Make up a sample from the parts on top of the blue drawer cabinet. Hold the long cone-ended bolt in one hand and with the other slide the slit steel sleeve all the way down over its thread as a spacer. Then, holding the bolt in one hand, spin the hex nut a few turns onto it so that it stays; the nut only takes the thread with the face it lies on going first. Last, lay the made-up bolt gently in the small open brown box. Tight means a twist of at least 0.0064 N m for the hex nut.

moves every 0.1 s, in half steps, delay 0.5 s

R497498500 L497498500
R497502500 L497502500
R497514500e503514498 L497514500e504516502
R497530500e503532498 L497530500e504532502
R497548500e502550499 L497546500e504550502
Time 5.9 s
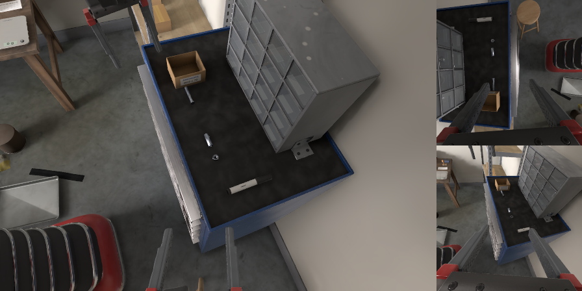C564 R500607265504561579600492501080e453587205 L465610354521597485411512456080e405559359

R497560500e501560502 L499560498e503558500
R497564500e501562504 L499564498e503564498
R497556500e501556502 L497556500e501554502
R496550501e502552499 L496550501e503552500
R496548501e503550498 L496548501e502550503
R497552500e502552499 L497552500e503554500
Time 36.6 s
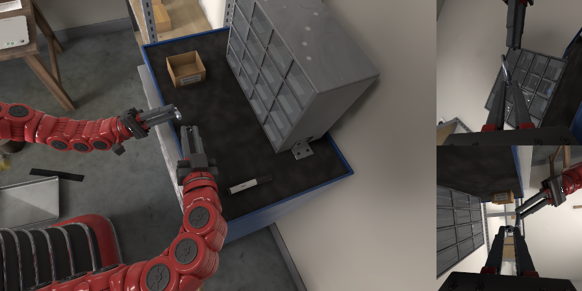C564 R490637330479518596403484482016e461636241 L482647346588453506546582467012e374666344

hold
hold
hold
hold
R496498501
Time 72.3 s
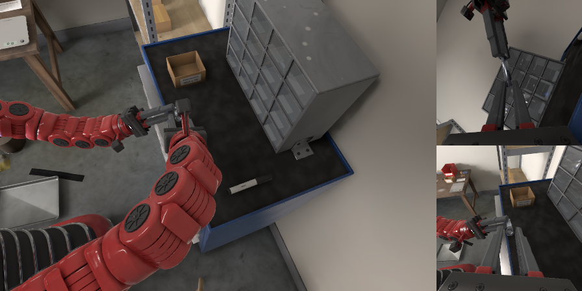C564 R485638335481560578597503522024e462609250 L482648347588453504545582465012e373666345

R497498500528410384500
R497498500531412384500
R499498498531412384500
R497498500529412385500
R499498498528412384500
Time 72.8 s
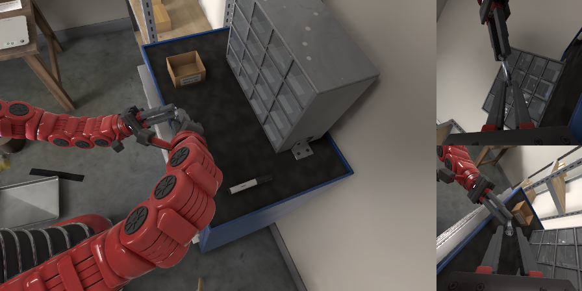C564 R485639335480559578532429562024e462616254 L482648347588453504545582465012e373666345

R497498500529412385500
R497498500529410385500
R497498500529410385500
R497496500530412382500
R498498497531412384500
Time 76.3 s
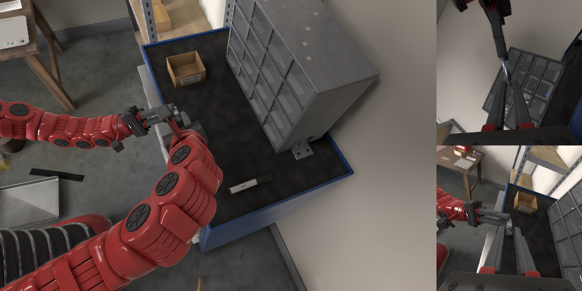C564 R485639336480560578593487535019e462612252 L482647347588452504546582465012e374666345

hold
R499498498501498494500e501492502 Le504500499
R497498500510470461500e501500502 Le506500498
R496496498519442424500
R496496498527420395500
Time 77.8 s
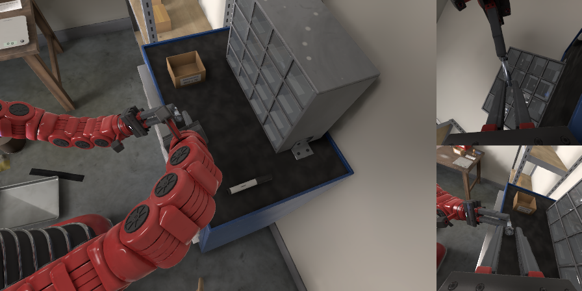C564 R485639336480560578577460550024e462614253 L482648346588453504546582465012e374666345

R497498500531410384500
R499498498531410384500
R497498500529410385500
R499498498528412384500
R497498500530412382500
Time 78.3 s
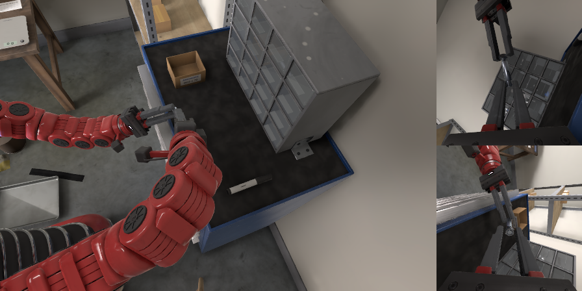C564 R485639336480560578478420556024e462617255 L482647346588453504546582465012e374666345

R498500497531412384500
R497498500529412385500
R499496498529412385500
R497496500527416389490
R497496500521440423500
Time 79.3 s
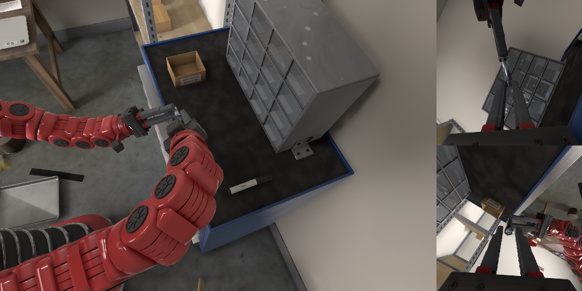C564 R485639336480560578430547446024e463618256 L482648346588453504546582465012e374666345

R499498498481560579500
R499498498473582608500
R497498500472588614500
R497496500471588615500
R497498500471588615500
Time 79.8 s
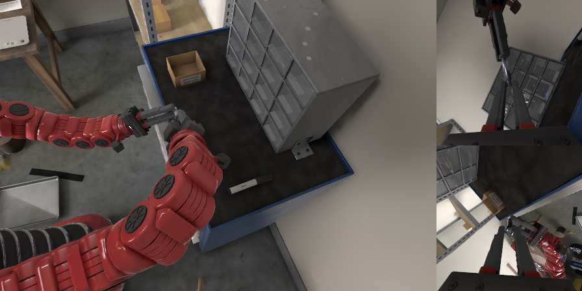C564 R485639336480560578447560440019e463619256 L482648346588453504546582465012e374666345

R497498500471588615500
R496498498471588615500
R496498498469588616500
R497498500472588616500
R497498500472588616500
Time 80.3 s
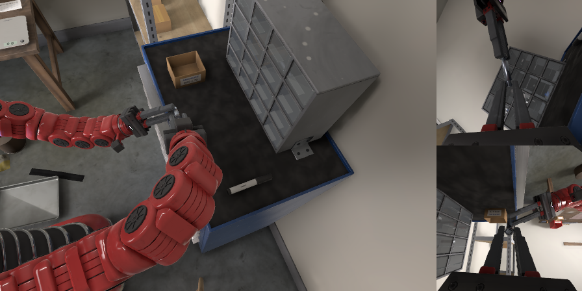C564 R485639336480560578403478492019e462618256 L482647347588453504546582465012e374666345

R497498500472590616500
R497496500471588615500
R497496500471588615500
R497496500472588616500
R499496498472590616500
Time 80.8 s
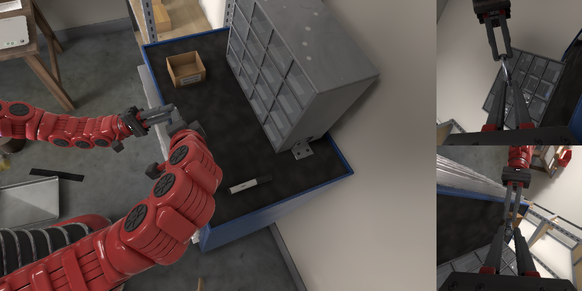C564 R485639336480560578469421553019e462617255 L482648347588453504546582465012e374666345

R496496498472590616500e502474480
R499496498471590615500
R499496498471588615500
R498496497471588615500
R496496498471588615500
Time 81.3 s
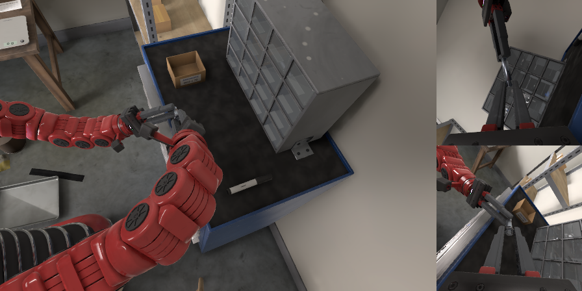C564 R485639336480560577562447558018e462614254 L482647347588452504546582465012e374666345

R496498498471584609510 L499498498
R498498497478560576506
R500496497490532539500
hold
hold
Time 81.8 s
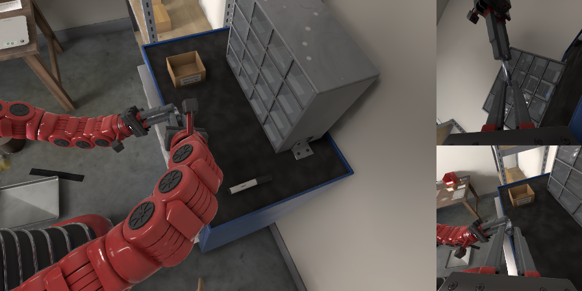C564 R485639336479559578595531502018e463607249 L482647346588452504546582465012e374666345

hold
R497498500501494492500
R497496500509470460500
R496496501519442424500
R497496500528420396500
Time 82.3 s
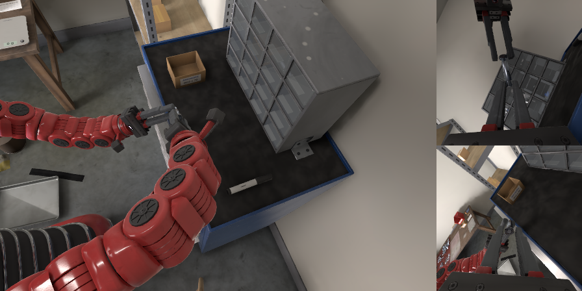C564 R485639336480559578569565468024e463598247 L482648346588453504546582465012e374666345

R499500498530414387500
R498504497529410385500
R496504498529410385500
R497502500531410384500
R494500499531410384500
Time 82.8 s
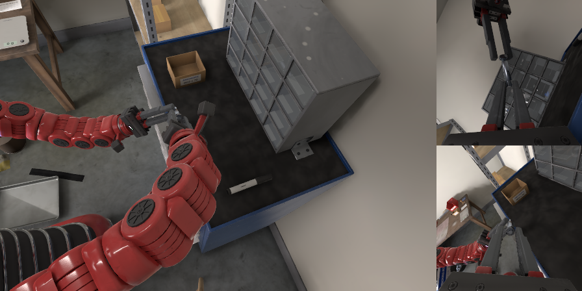C564 R485638336480560578593537495024e463604248 L482648347588453504546582465012e374666345

R497500500531410384500
R496498501528410384500
R497500500529412385500
R497498500529412385500
R497498500531412384500
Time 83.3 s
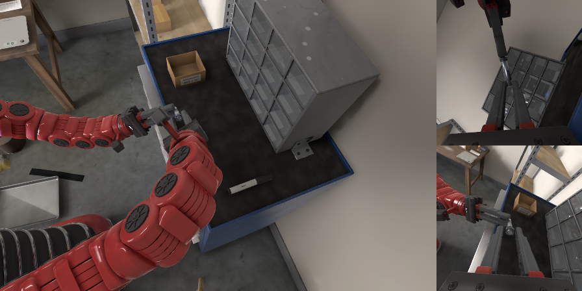C564 R485639336480559578577460550024e462613253 L482648347588453504546582465012e374666345

R497498500530412382500
R497498500530410382500
R499498498528412384500
R497496500529410385500
R498498497529412385500
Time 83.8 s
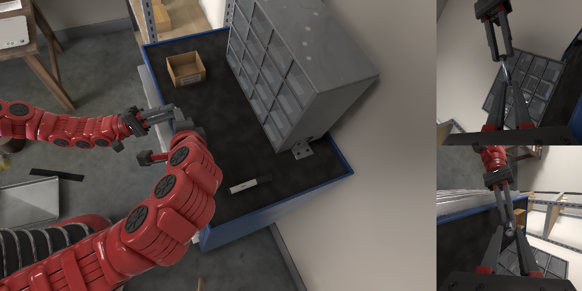C564 R485639336480559578478420556024e462617255 L482648347588453504546582465012e374666345

R496498498529412385500
R498498497531412384500
R499498498530412382500
R497496500527416389490
R497496500519442421500
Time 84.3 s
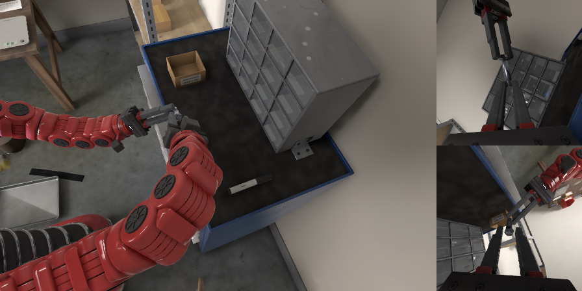C564 R485639336480559578403479490024e463618256 L482648347588453504546582465012e374666345

hold
hold
R499498498502498499500
R499498498500500500493
R499498498500500500504
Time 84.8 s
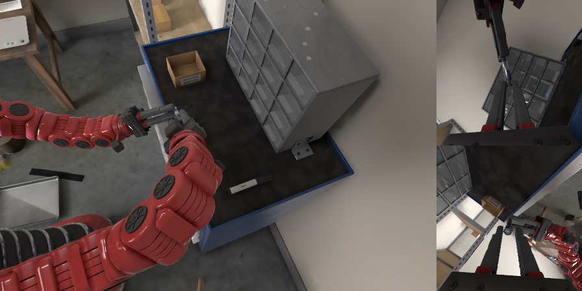C564 R485639336480560578442557441019e462619256 L482648347588453504546582465012e374666345

hold
hold
hold
hold
R499498498490530539500
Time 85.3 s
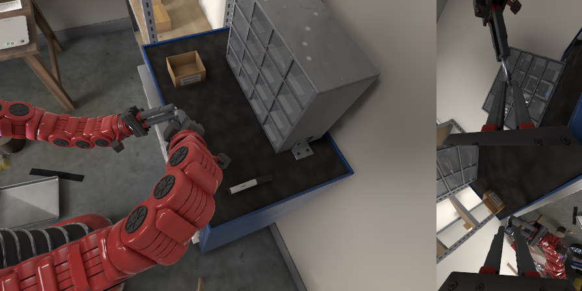C564 R485639336480560578447560440019e462619256 L482648347588453504546582465012e374666345

R499498498479560577500
R499498498472582606500
R499496498472586614500
R497496500471588615500
R497498500471590615500
R497498500471590615500
R497498500472588616500
R499498498472588616500
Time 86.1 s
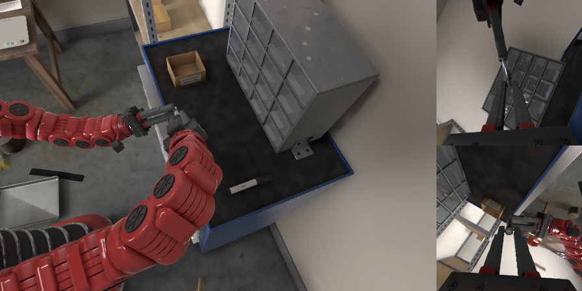C564 R485639336480560577411522460019e463618256 L482648347588453504545582466012e374666345

R498498497471588615500
R496498498471588615500
R497498500471588615500
R497496500472588616500
R497496500472590616500
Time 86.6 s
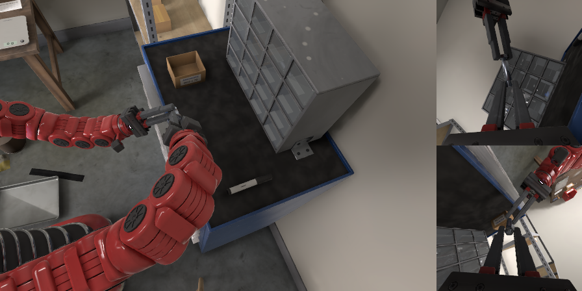C564 R485639336480560578424440526019e462618255 L482648347588453504546582465012e374666345

R499496498472590616500
R497496500472590616500
R497496500472588616500e505474483
R496496498471588615500
R497496500471588615500
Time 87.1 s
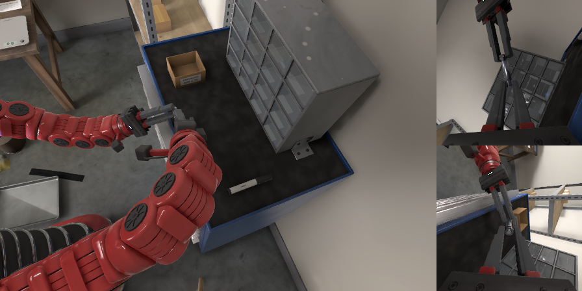C564 R485639336480560577512423563019e462616255 L482648347588453504546582465012e374666345

R498496497471590615500e506454475
R498496497471590615500
R498496497473584608510
R498498497481560576506
R498498497490530539500
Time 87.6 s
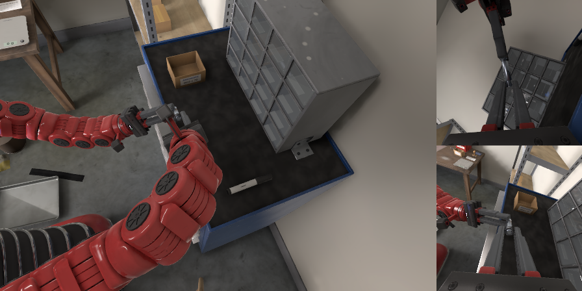C564 R485639336480560577596496529019e463610251 L482647347588452504546582465012e374666345

R500496497496510511500
hold
hold
R499498498502494493500e504494502 Le504500499
R497498500510470461500e502502503 Le504500499
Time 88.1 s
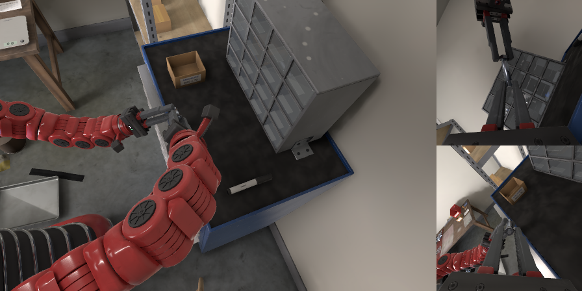C564 R485639336480559578571564470029e463601247 L482648346588453504546582465012e374666345

R497496500519442424500
R497496500527420395500
R499498498530414387500
R499500498531412384500
R497500500531412384500
